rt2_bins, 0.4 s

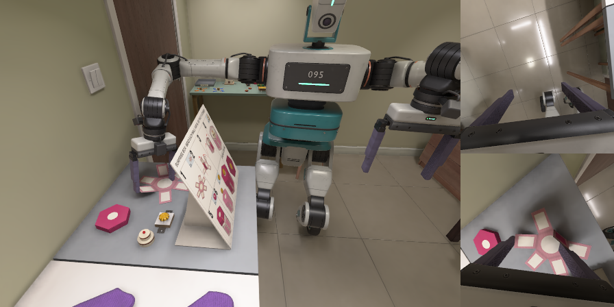R 446 -493 26, 17 -11 -98, -83 52 -20, 117. L 426 199 172, 0 0 -100, 0 -100 0, 128. Base. Camera 943 -115 512, -82 -19 -55, -22 98 -1

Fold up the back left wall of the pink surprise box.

0 124 130 132 118 112 129 32 128 128 128 128 128 128 0 128 128 128
